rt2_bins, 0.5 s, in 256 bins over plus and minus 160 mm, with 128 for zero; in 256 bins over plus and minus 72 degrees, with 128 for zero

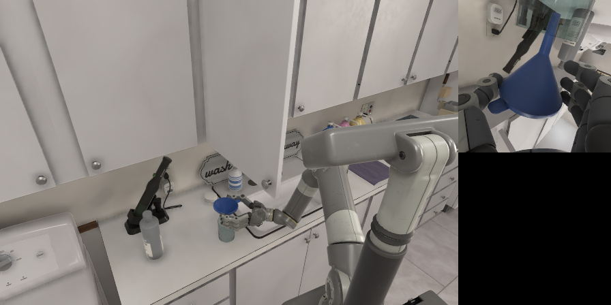R 685 99 188, 57 82 0, -81 56 -19, 100, tips 0 -67 176, 30 56 178, 0 56 178, -30 59 178. Camera -237 467 1096, 79 -32 -52, -38 -92 -1

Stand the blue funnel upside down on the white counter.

0 128 128 171 128 128 128 90 128 127 128 128 128 128 128 128 128 128 128 128
